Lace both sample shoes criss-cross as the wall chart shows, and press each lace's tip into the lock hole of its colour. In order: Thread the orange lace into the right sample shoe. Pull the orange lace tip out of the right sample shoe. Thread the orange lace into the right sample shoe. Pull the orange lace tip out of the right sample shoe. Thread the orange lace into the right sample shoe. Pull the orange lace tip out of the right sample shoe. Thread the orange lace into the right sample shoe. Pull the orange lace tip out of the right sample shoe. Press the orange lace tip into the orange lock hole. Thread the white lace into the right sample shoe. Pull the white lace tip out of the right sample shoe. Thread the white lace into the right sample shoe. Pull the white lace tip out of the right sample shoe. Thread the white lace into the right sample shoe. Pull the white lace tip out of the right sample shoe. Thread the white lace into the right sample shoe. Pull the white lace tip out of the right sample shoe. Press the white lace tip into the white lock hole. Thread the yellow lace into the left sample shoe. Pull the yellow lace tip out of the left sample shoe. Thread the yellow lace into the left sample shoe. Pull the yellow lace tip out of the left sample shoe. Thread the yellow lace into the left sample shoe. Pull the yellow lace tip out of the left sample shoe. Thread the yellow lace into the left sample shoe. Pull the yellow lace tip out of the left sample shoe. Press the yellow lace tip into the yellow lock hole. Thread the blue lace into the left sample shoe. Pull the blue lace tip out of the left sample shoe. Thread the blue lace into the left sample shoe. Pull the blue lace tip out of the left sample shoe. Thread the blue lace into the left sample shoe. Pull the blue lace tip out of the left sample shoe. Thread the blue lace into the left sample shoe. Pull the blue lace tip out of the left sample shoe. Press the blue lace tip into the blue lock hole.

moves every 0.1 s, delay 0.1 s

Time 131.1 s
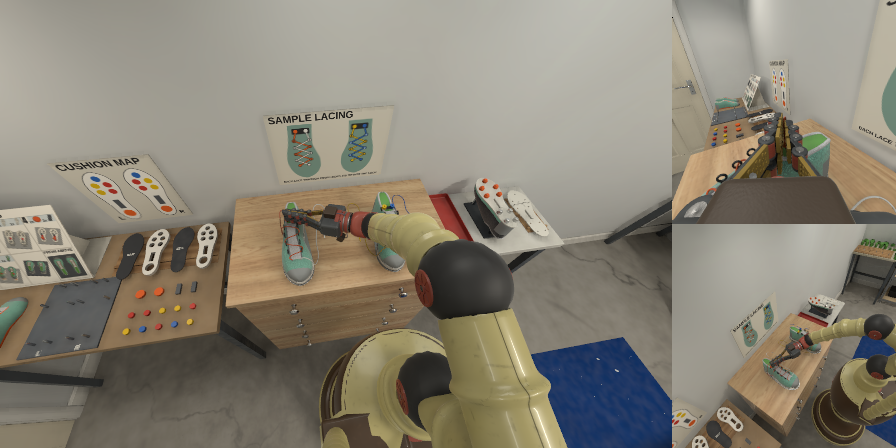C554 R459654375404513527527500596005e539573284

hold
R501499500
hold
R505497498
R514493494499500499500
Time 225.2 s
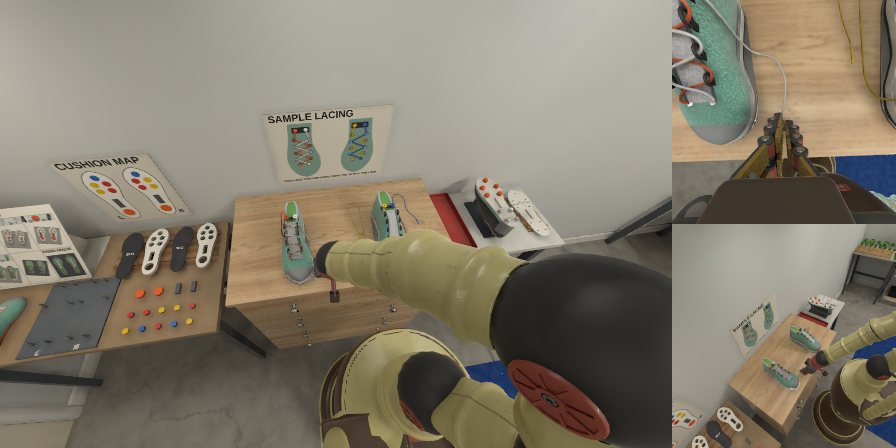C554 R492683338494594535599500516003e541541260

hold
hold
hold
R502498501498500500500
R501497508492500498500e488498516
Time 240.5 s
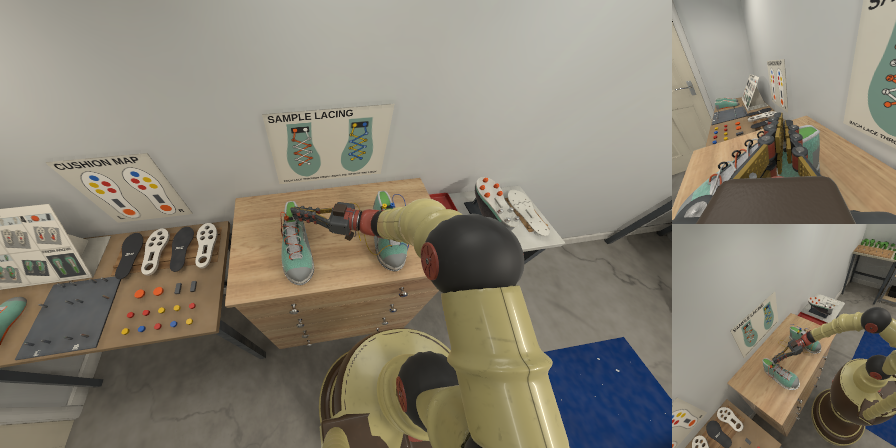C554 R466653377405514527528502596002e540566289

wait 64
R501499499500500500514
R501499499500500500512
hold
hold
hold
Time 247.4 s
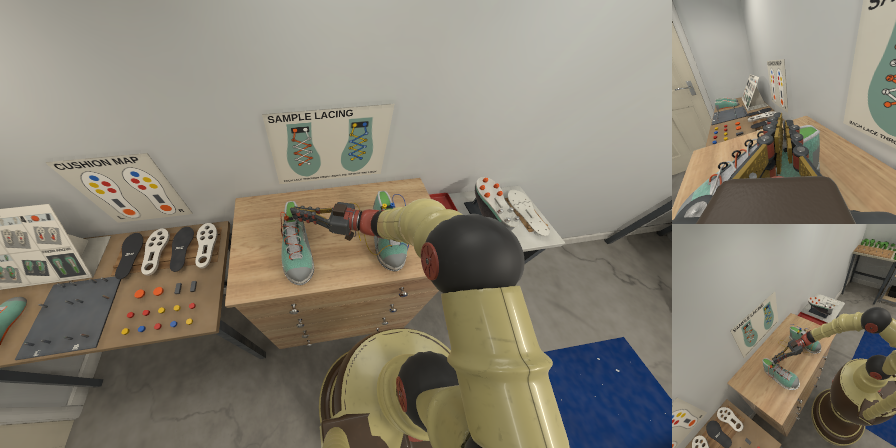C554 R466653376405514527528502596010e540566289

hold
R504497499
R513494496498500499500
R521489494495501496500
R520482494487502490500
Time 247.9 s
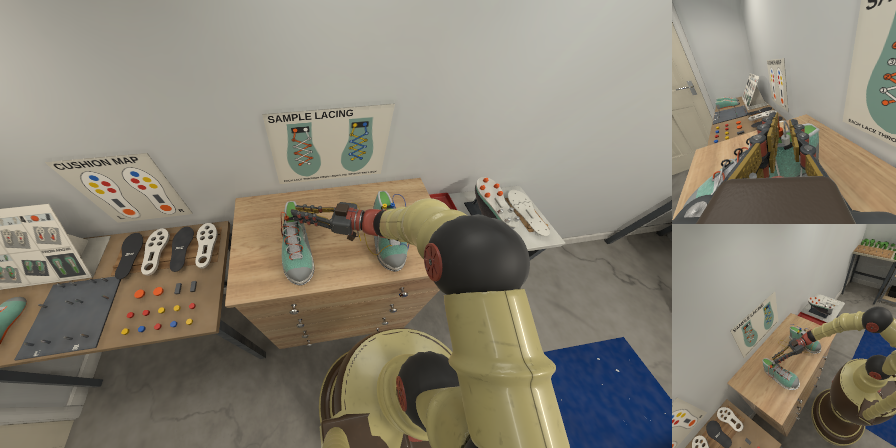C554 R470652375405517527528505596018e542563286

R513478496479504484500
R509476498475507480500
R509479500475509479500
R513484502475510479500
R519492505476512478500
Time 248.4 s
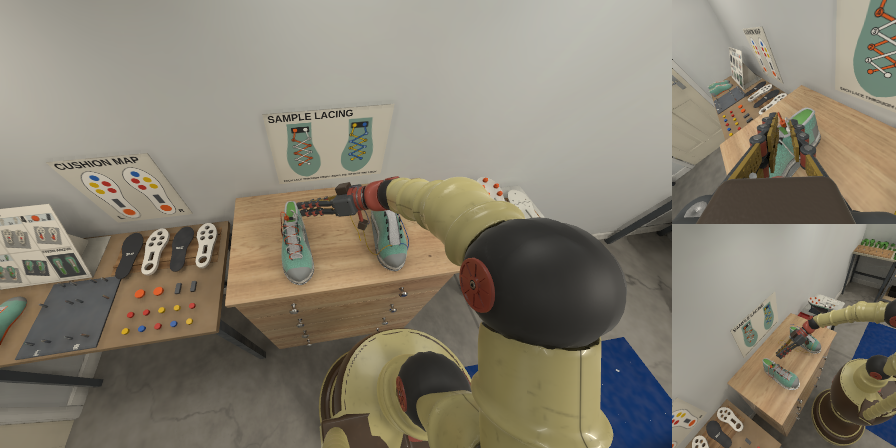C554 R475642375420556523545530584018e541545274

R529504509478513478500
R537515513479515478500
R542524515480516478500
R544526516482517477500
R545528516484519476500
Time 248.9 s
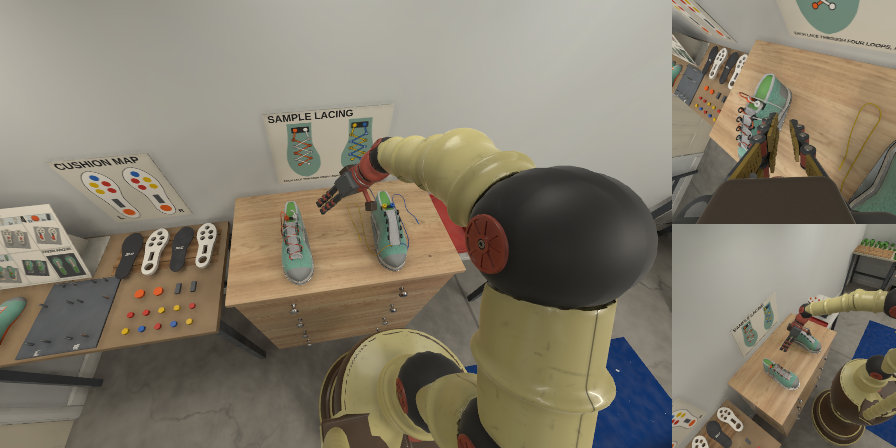C554 R493650380454588513577533555018e540538282

R545528515485520475500
R545529515487520475500
R543530514490519476500
R533532511493515481500
R522534506496510487500
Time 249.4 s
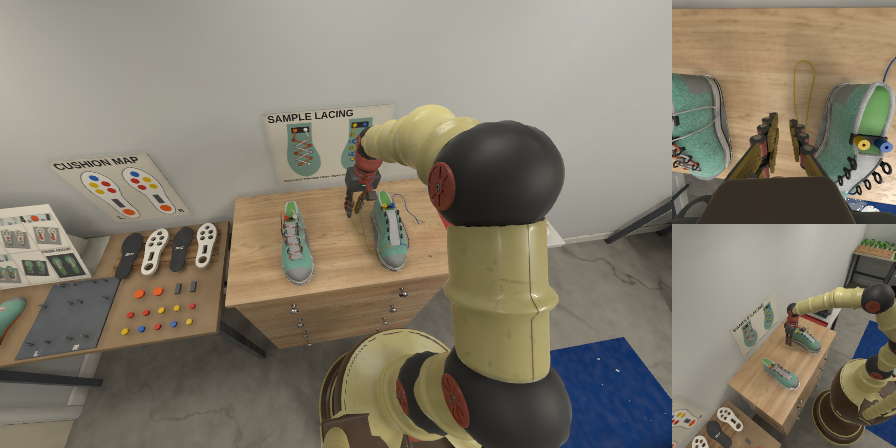C554 R514666388494600501597506522018e536542300

R511533502499505493500
R505528500
R502518498
R501508499
R501502500
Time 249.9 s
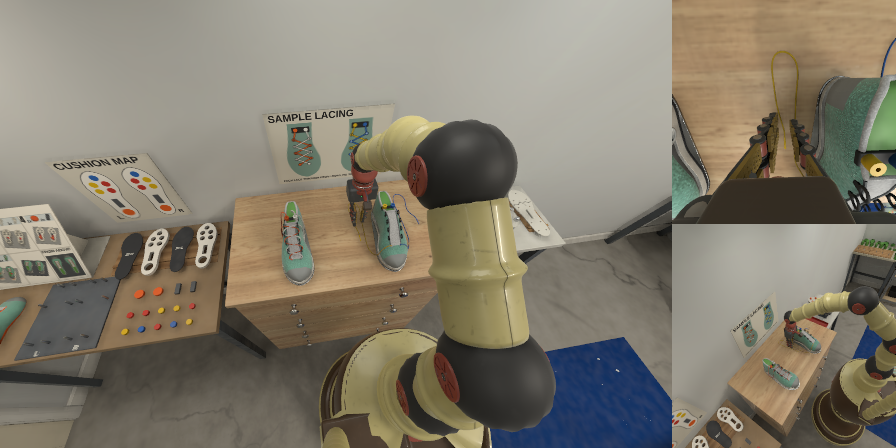C554 R517678389500600500598500517018e534546306

hold
hold
hold
R502506489500500500496
R503513480
R503516478
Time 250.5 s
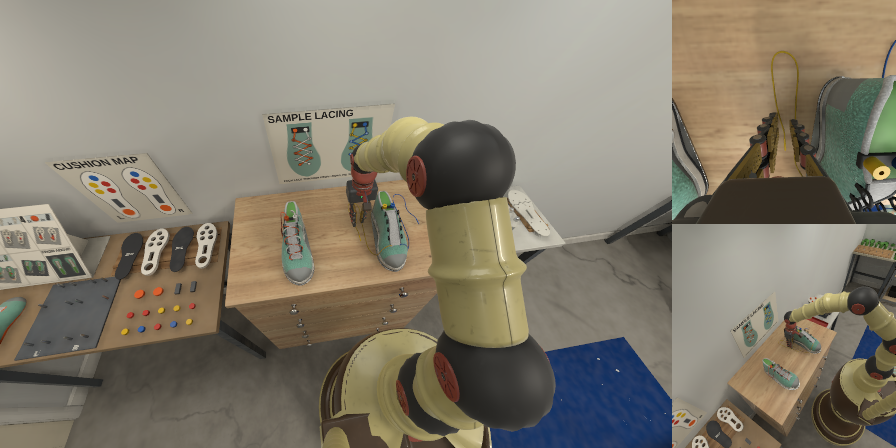C554 R517681386500600500598500517018e534547305

R503512484500499500500
R502510491
R501509497
R501506499
hold
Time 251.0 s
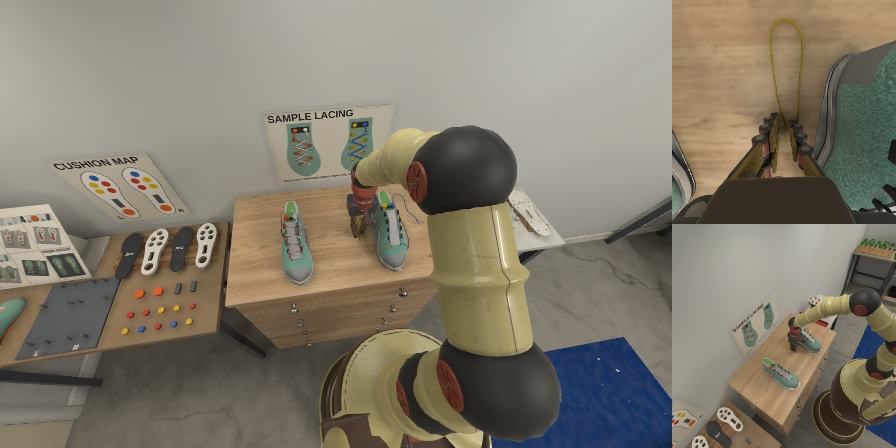C554 R517686381500600500598500518014e534547306

R501502499500500500493
R501502499500500500493
R501502499500500500493
hold
hold
R502502499500500500489
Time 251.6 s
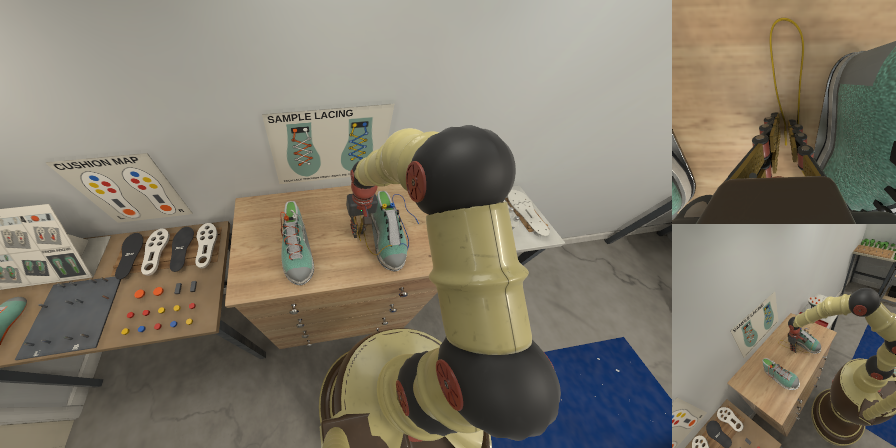C554 R517686381500600500598500518008e534547306

hold
hold
hold
hold
hold
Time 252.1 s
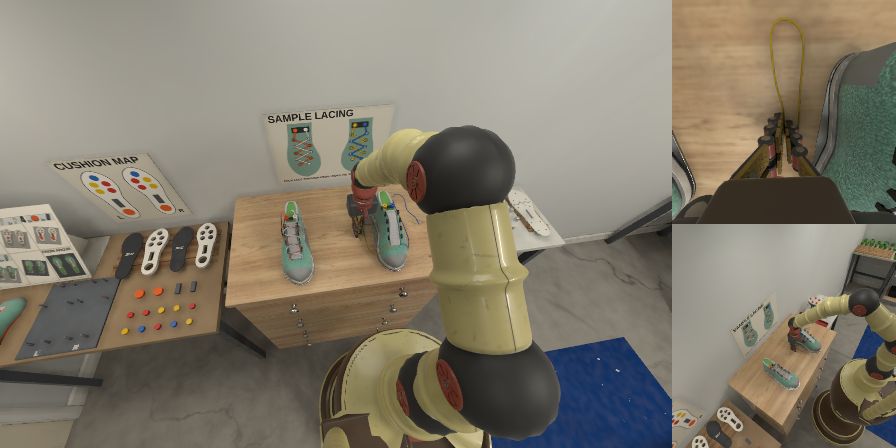C554 R517687381500600500598500518002e534547306

hold
hold
hold
R502490498500499500500
R503479496501495501500
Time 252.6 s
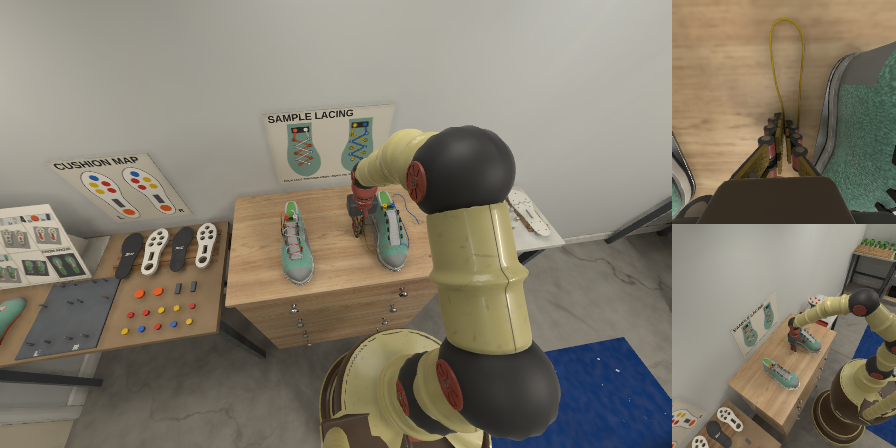C554 R517687381500600500598500518002e534547305

R507473491503484503500
R511476483505474504500
R513479479506468505500
R513479478507466504500
R513480479508465503500
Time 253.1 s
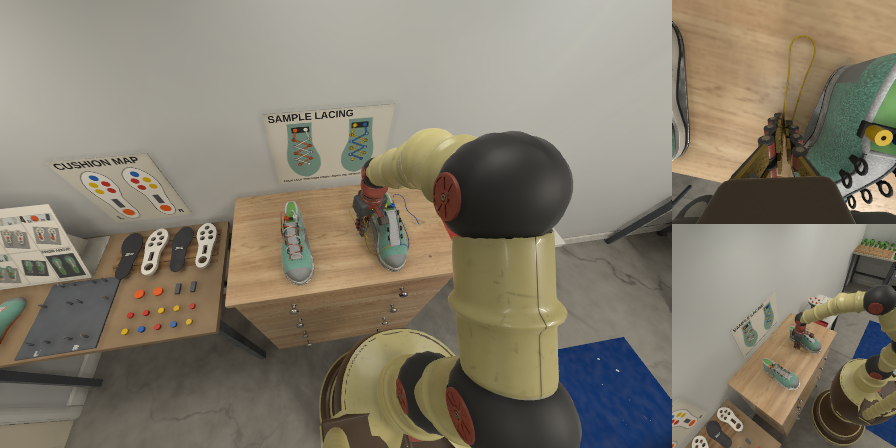C554 R521675374493599507584503554002e539539288

R512481479508465503500
R513483479509465502500
R513483479510465502500
R513484478511465501500
R513484478512466500500
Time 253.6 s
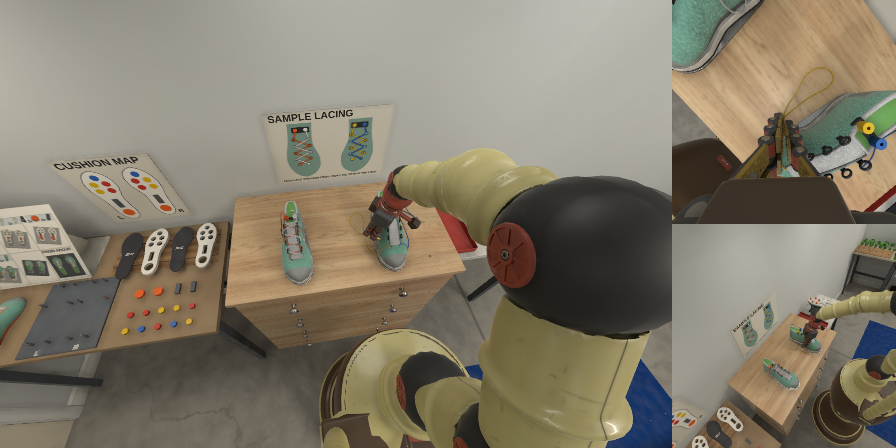C554 R527666364481597516537492593002e543536269

R513484478513466499500
R514486480513468499500
R518492488511473499500
R522499497508481499500
R522504506504490499500
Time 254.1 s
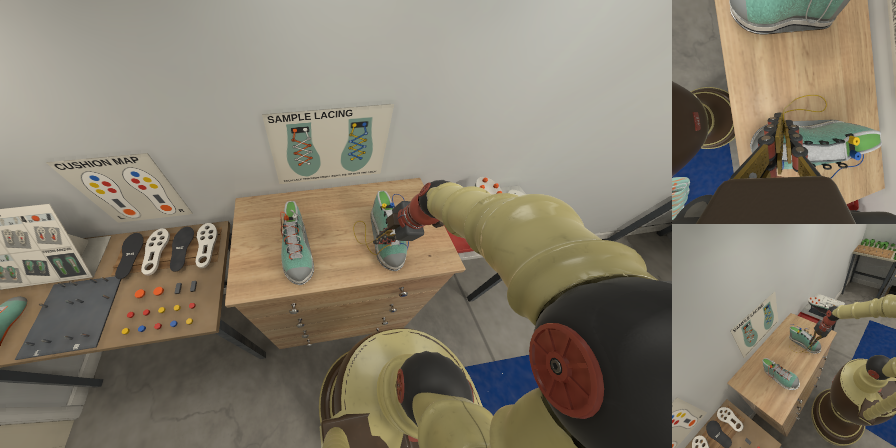C554 R534660356471593524485471594002e543538256

R519507511501496499500
R513506509
R507503505
R504500501
hold
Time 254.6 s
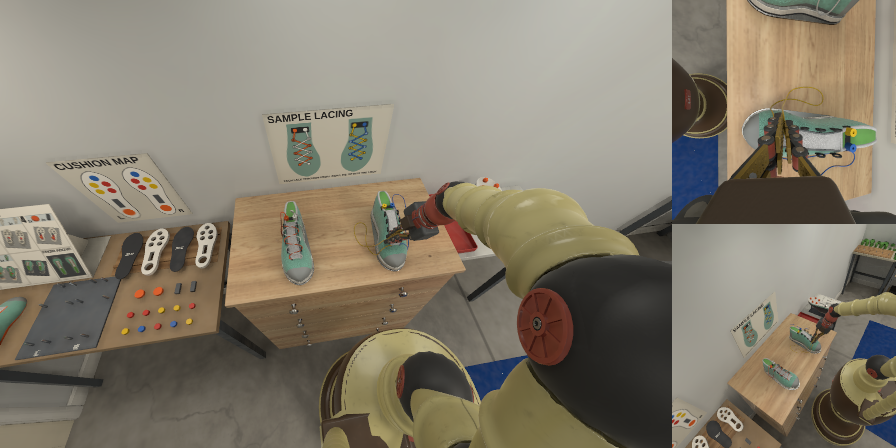C554 R541662359470592524479469593002e544538260

hold
hold
R501500501
Re498503495
hold
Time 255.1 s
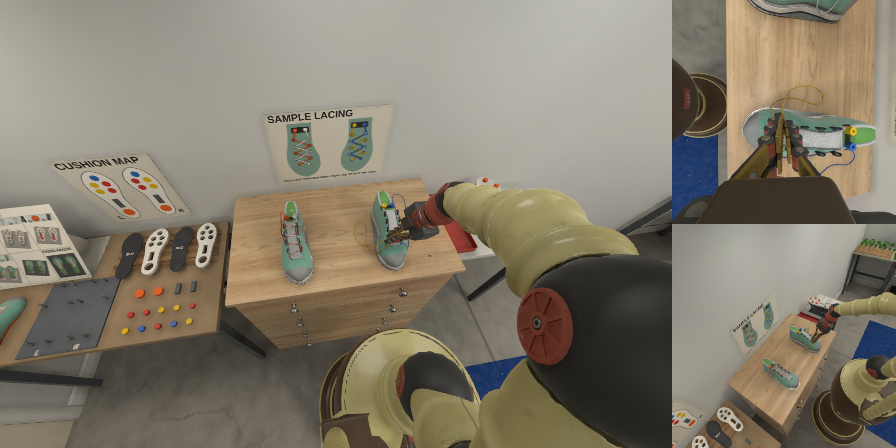C554 R541662359470592524479469593002e544539260

hold
hold
R502501501
R503504501
R503504502
R504502502
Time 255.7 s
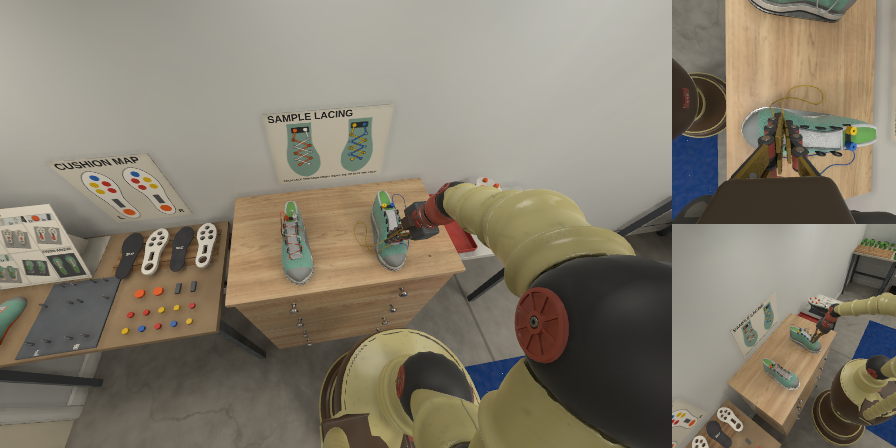C554 R542663359470592524479469593002e544539261

R505500502
R506500502
R506501502
R506501503
R506501503
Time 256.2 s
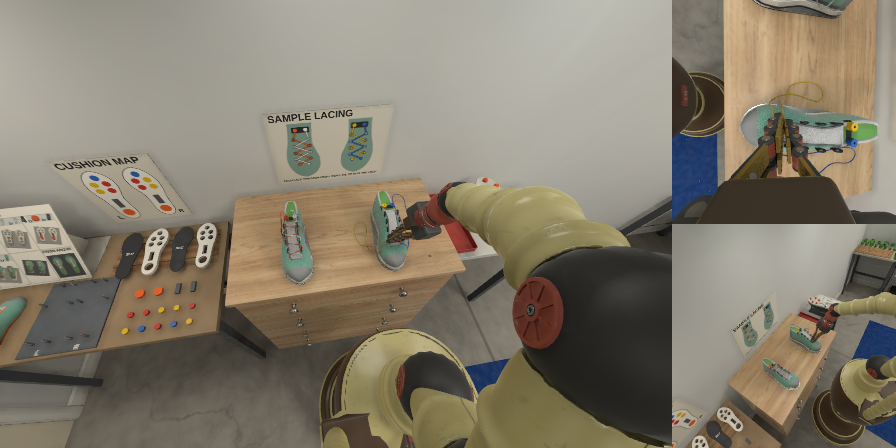C554 R544664360470592524479469593002e545539263

R506500503
R506501502
R506500502
R505500501
hold
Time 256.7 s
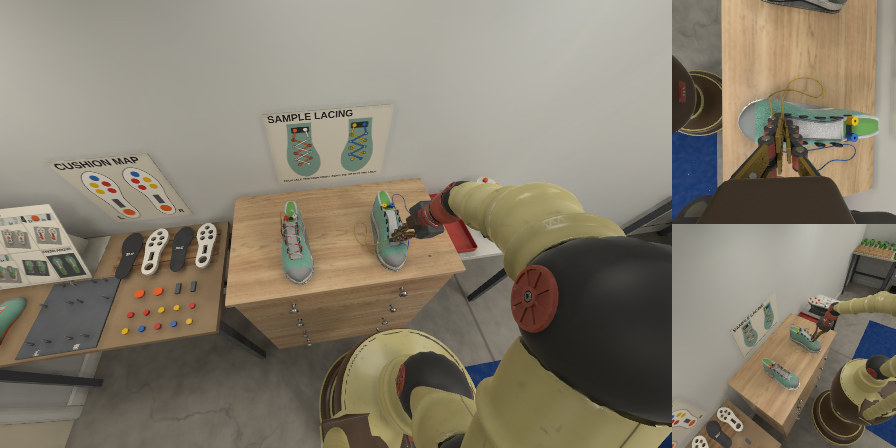C554 R546665361470592524479469593002e545540264

hold
R501500501500500500514
R502500501500500500510
hold
R502499500
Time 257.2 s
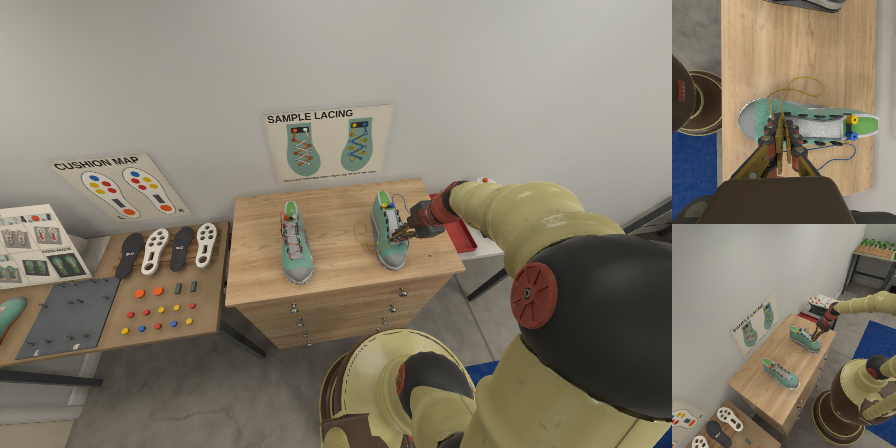C554 R546665362470592524479469593003e545540265

hold
hold
R501499500
R505492499499500503500
R509484498498499508500
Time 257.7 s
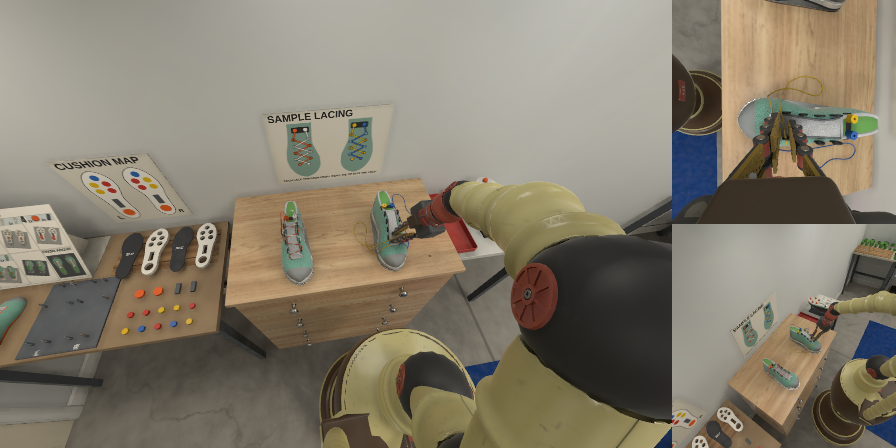C554 R546664361470592524479469593012e545540265

R514485501494497518500
R515493504491495527500
R515499508491494529500
R513500507493495526500
R508500504496497517500
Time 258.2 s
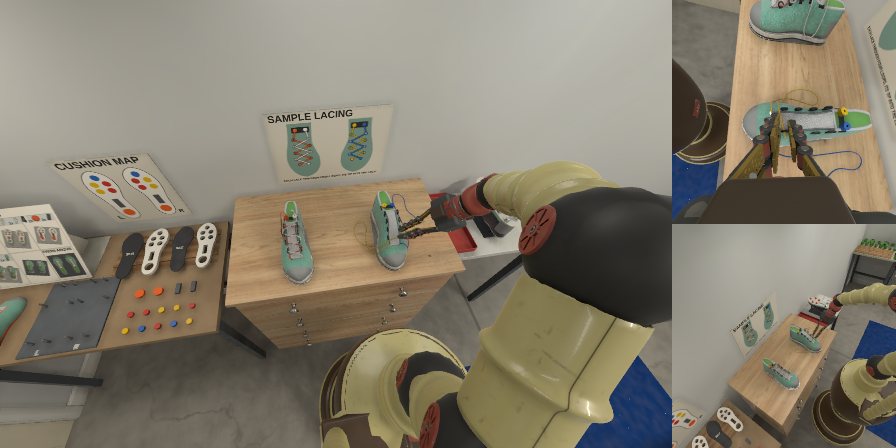C554 R553659363437577511483473595012e559545285

R505501501498499508500
R502500499500499503500
hold
R502500500
hold
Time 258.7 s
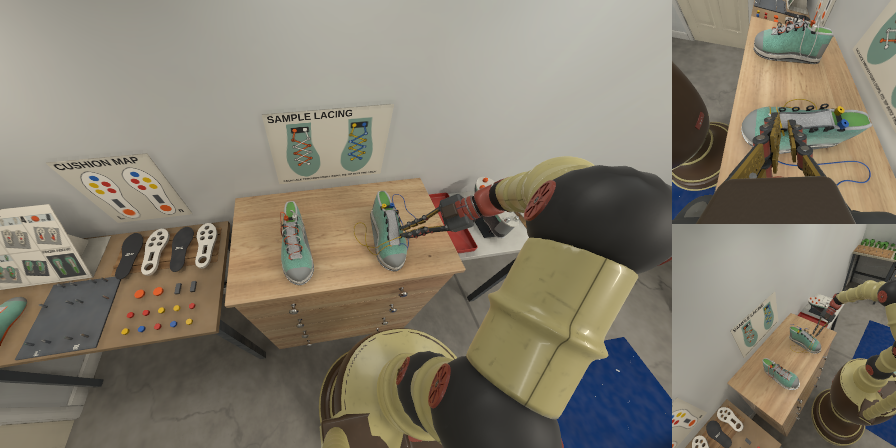C554 R554660363428569507484474595012e563547289

hold
hold
R504503500499498504500
R506508502498496509500
R507511503497495512500
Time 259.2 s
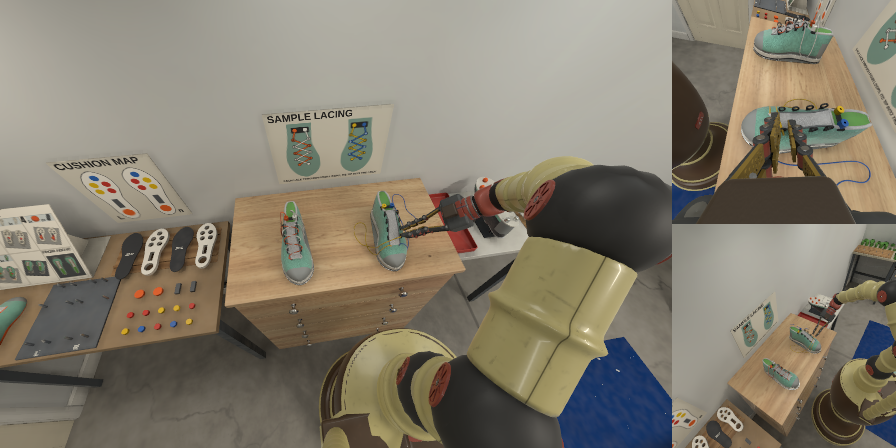C554 R555661364426567505483474595012e567550294

R506511503497495511500
R503509502498497508500
R500507501498498505500
R497504499499499503500
R496503499
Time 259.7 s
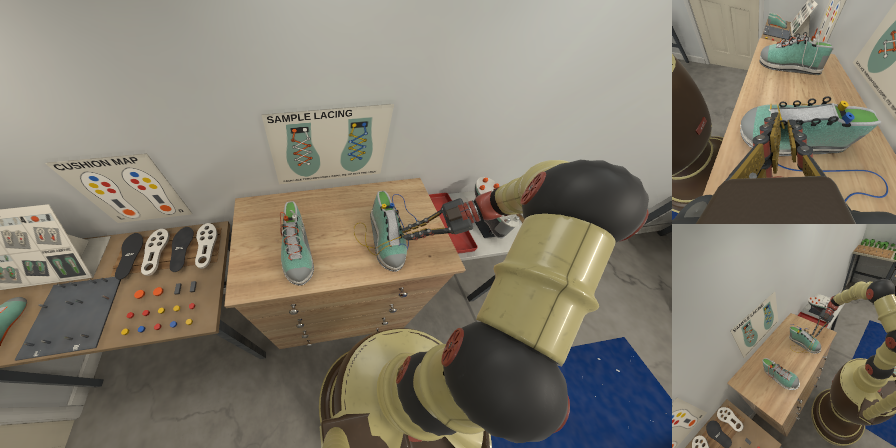C554 R556666365417556497481476595012e573557303

hold
hold
hold
R501500500500500500488
hold
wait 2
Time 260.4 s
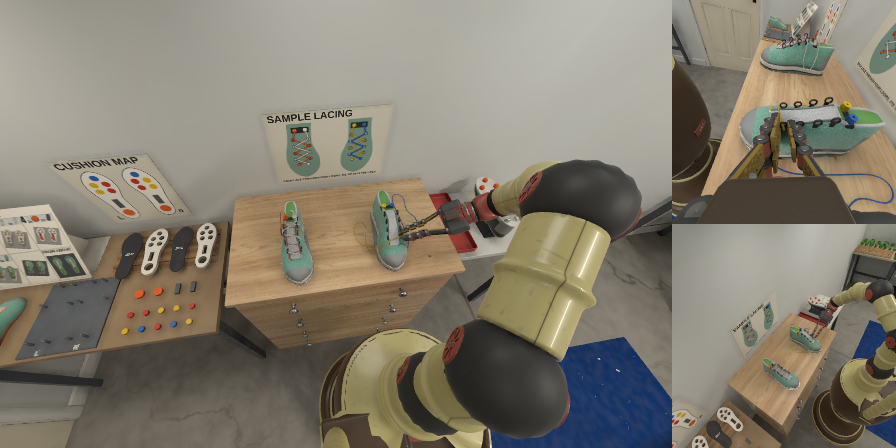C554 R555667365417555497481476595012e573557304

hold
hold
hold
hold
hold
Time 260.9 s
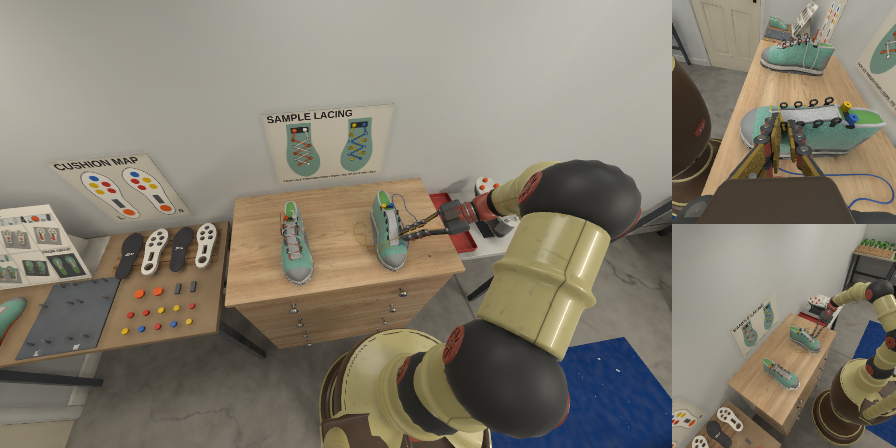C554 R555667365417555497481476595010e573557304

R503497500
R505496501
R509495502
R515494503
R520494504
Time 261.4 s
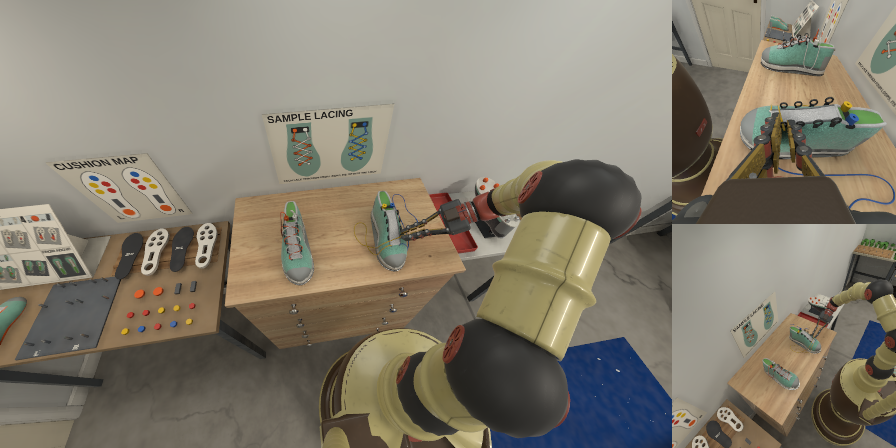C554 R557666365417555497480477595003e575557304

R518496503
R511497503
hold
hold
hold
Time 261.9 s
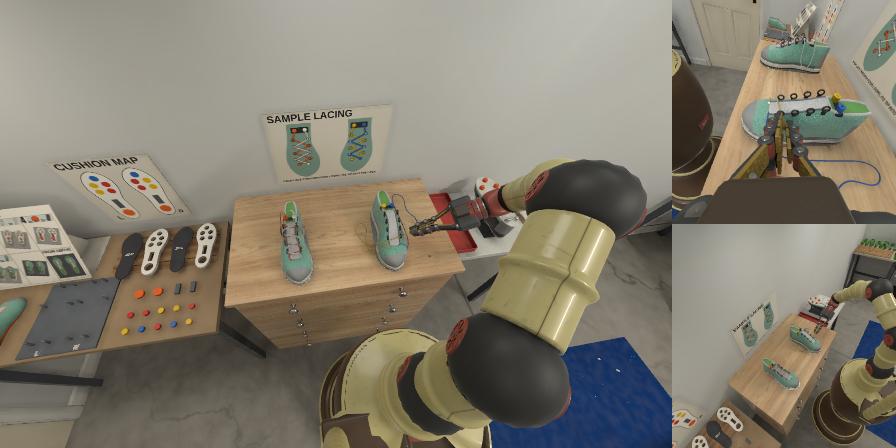C554 R562665367417555497481476595003e576558304

hold
hold
R511490502500502497500
R521479506499504494500
R527466507496508491500
R527459506493511491500
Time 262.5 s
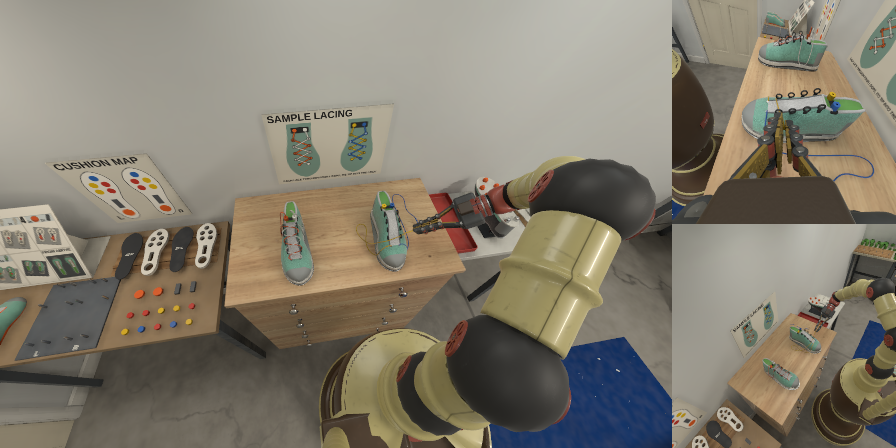C554 R567659368420560500484478596003e575554300

R526449504490516490500
R525441503487521491500
R524437501485524492500
R524437501486525493500
R525437501487525494500
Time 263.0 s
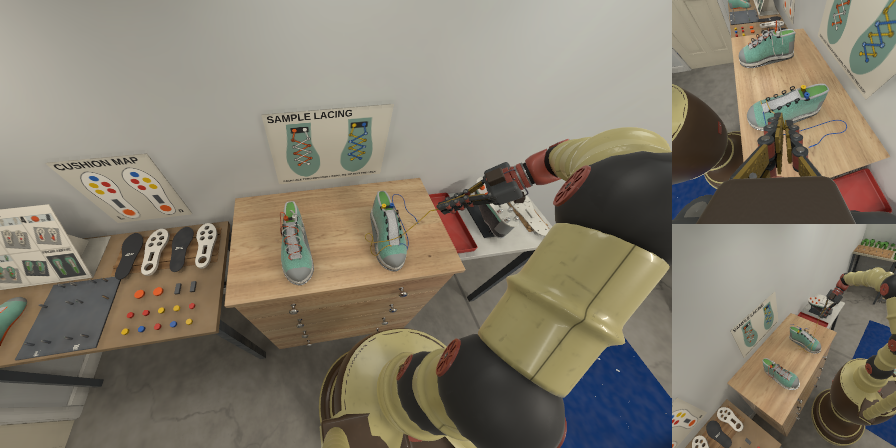C554 R579631370433573511516500599003e566540286

R525436501488526494500
R524437501489527495500
R524436501490528496500
R524437502491528497500
R525436502492528498500
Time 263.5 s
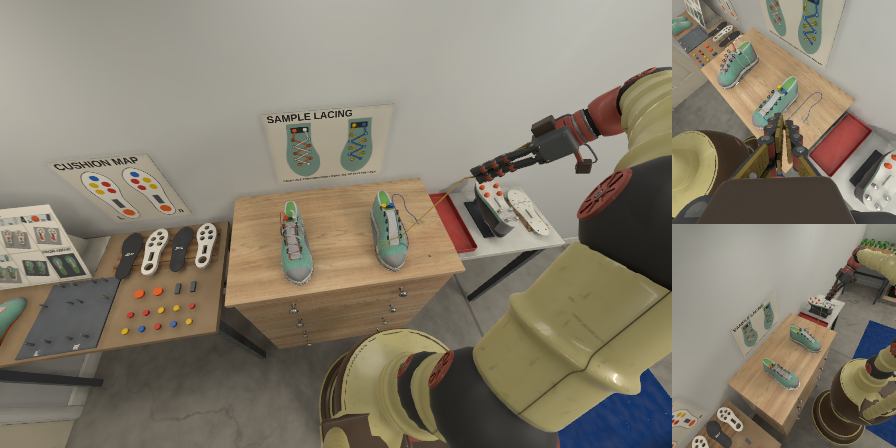C554 R591599371449583524561514578003e559532276

R524437501493529499500
R524438501495529499500
R523441501496528500500
R521447503497525500500
R514462512499519501500
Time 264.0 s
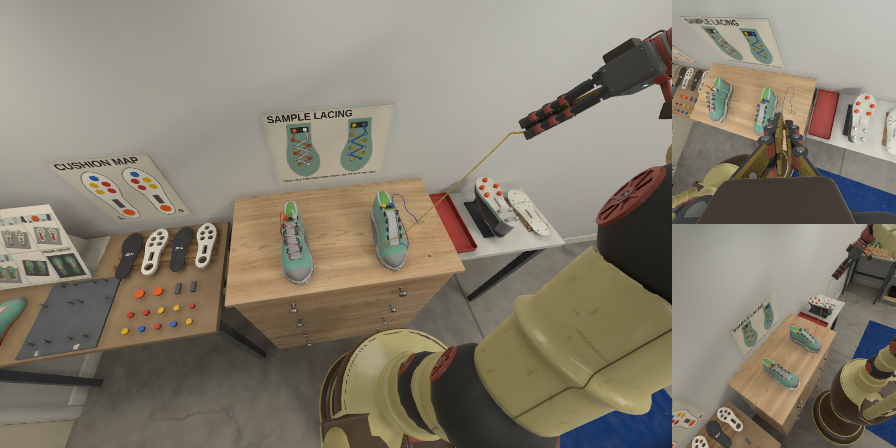C554 R602567371467587537591519538003e557528273

R506478521500512501500
R500493528
R496501531500501500500
R493511527500500499500
R490522521500501498500
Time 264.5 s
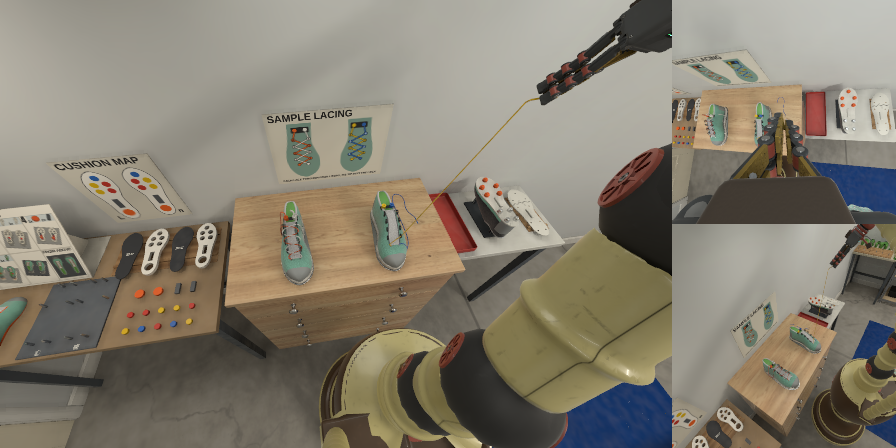C554 R603559383472587540595520524003e561529279

R485537512500501497500
R480550506499501496500
R477558504499501496500
R476561504498502495500
R477562504498502495500
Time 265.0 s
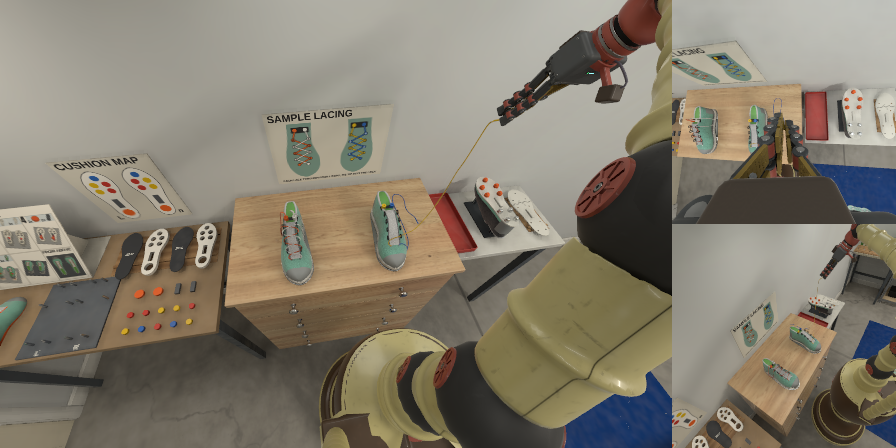C554 R593582389478589539597514521003e554529275

R476562504498501495500
R476562504498501495500
R476562503498501495500
R477562502498501496500
R478563500498501496500
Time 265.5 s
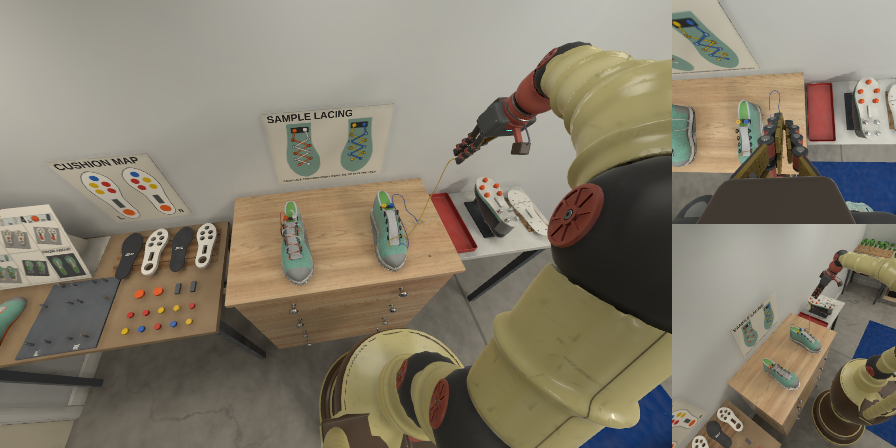C554 R581614392488593536598506518003e550532274

R481562495499502496500
R485561488499501496500
R491557479
R496553473500500499500
R500547468500501499500
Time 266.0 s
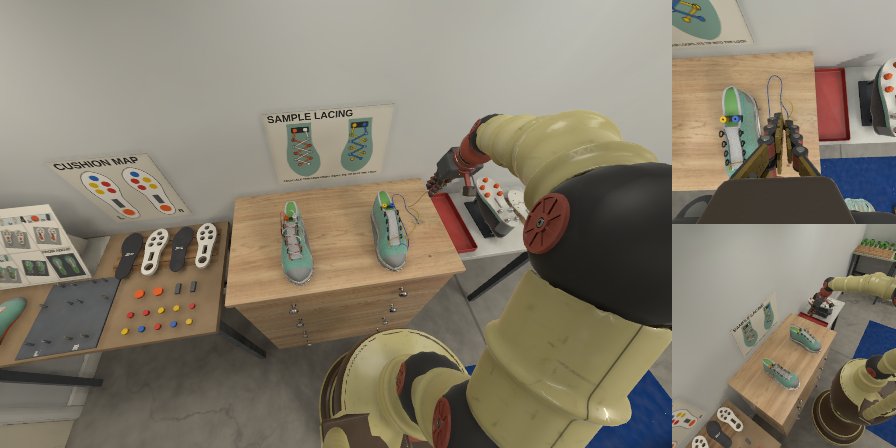C554 R573645387494594534599501517003e549535274

R503545464
R505543462
R506543461
R506542461
R506541463
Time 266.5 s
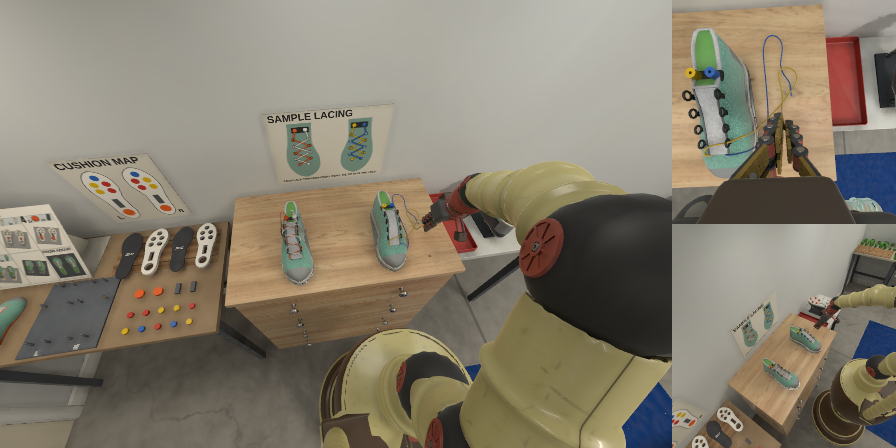C554 R574669369494594534599500516003e549539271

R505533466
R505524470
R505514473
R505508476499500500514
R503503485499500500512
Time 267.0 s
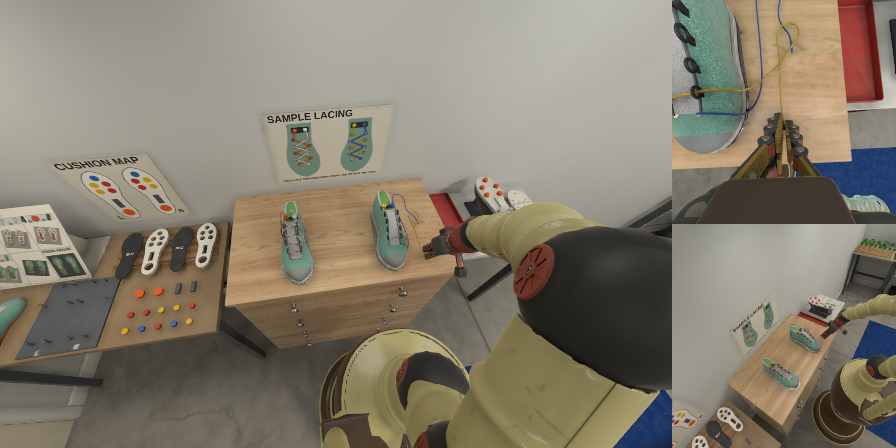C554 R576682354495594535599500516003e548543266

hold
hold
hold
hold
hold
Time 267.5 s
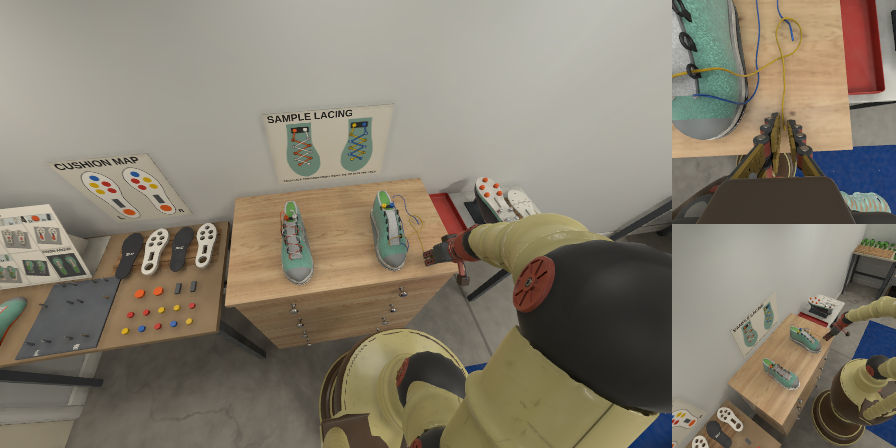C554 R577683351495594534599500516018e548542265

hold
R501499502499500500500
R500498508491500499500e503500512
R499497516483500498500e508499529
R499497521478500497500
